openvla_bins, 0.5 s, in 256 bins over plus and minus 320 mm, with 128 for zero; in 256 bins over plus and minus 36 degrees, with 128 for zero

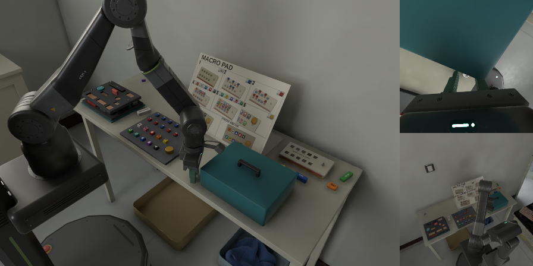R -19 146 1008, 1 78 62, -20 61 -77, 36. Base. Camera 759, -1 -78 -62

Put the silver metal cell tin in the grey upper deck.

128 128 128 128 129 129 4 128 128 128
